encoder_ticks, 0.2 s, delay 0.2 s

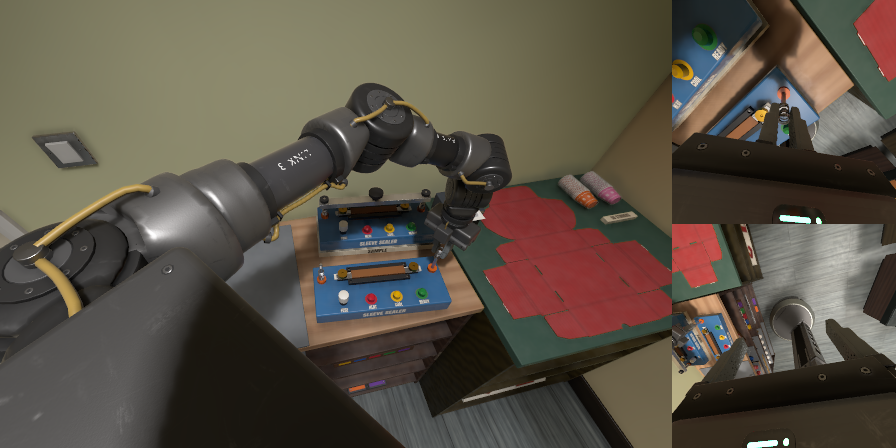R joints 154 42 -119 129 -75 45 -152, 370 -290 1365, 0 0 -100, -61 -79 0, 110. L joints 87 5 -116 57 -66 12 -43, 623 127 984, 0 0 -100, -14 -99 0, 15. Torso joints 900. Head 40 49. Camera 111 50 1593, 51 42 -75, 64 -77 0
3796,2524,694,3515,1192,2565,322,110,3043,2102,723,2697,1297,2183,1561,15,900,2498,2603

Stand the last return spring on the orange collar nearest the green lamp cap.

3796,2524,693,3514,1192,2564,322,110,3028,2095,716,2676,1307,2183,1553,9,900,2498,2603
